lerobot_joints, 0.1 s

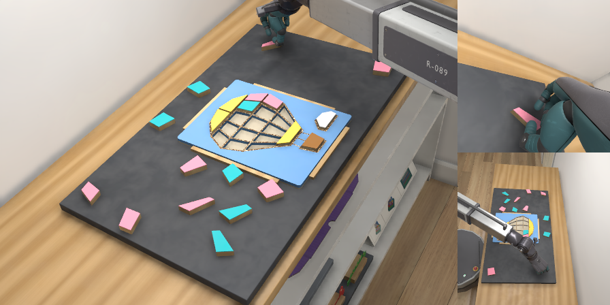R joints 38 83 196 -5 -46 8, 664 -484 42, -1 0 -100, 72 -70 -1, 7, tips 18 30 104, 18 66 105, 6 36 87, -9 32 78, -18 32 70. Torso joints 680. Base. Camera 194 697 830, 35 -65 -68, -91 -40 -8
{"j1.pos": 38.4, "j2.pos": 82.7, "j3.pos": 196.5, "j4.pos": -5.0, "j5.pos": -46.3, "j6.pos": 8.1, "grip.pos": 7, "thumb_x.pos": 17.6, "thumb_y.pos": 29.5, "thumb_z.pos": 103.8, "index_x.pos": 18.2, "index_y.pos": 65.9, "index_z.pos": 104.5, "middle_x.pos": 6.2, "middle_y.pos": 36.1, "middle_z.pos": 87.0, "ring_x.pos": -8.5, "ring_y.pos": 31.6, "ring_z.pos": 77.9, "little_x.pos": -18.0, "little_y.pos": 32.0, "little_z.pos": 70.0, "t1.pos": 679.6, "forward.pos": 0.0, "left.pos": 0.0, "turn_left.pos": 0.0}

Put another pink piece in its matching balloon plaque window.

{"j1.pos": 38.5, "j2.pos": 81.7, "j3.pos": 199.1, "j4.pos": -5.1, "j5.pos": -45.3, "j6.pos": 8.1, "grip.pos": 7, "thumb_x.pos": 17.6, "thumb_y.pos": 28.8, "thumb_z.pos": 104.2, "index_x.pos": 18.1, "index_y.pos": 66.1, "index_z.pos": 104.5, "middle_x.pos": 6.1, "middle_y.pos": 36.3, "middle_z.pos": 86.2, "ring_x.pos": -8.9, "ring_y.pos": 31.4, "ring_z.pos": 77.3, "little_x.pos": -18.2, "little_y.pos": 32.2, "little_z.pos": 70.1, "t1.pos": 679.6, "forward.pos": 0.0, "left.pos": 0.0, "turn_left.pos": 0.0}
